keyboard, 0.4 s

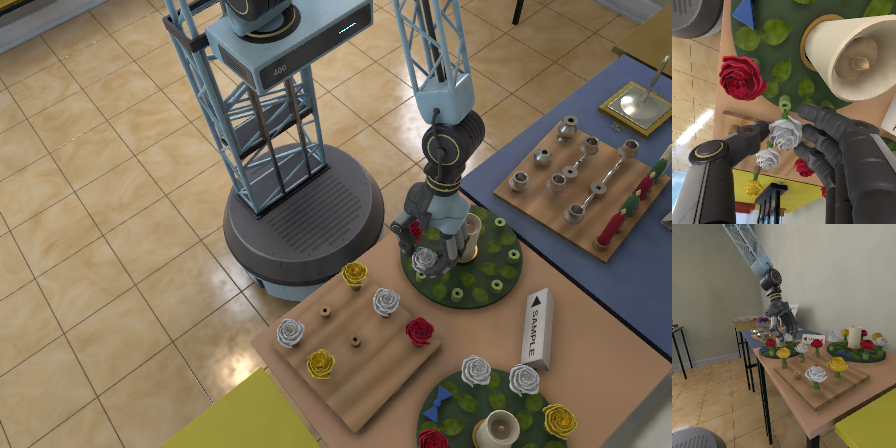R 99 916 497, -14 96 -24, 87 0 -50, 41, tips 0 -31 176, 30 25 177, 0 33 179, -30 26 178. Camera 1825, -7 84 53, 100 9 0

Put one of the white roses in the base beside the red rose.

> d1 f5 w2 i2 x15
